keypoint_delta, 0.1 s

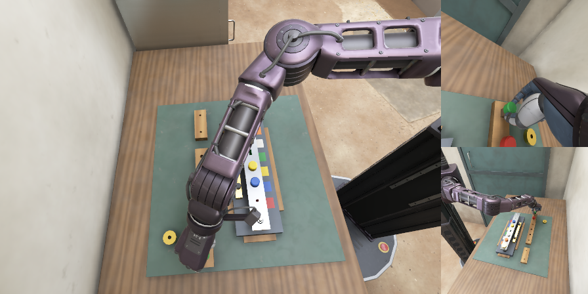R -54 539 22, 0 100 0, -44 0 -90, 7, tips 13 26 104, 13 55 105, 5 37 58, -8 34 52, -17 33 47. Base. Camera 599, -3 89 46, 100 3 0

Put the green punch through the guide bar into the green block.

R502478504496500494503500507t501511496i502489497m500500498r500500498l501501499 B500500500
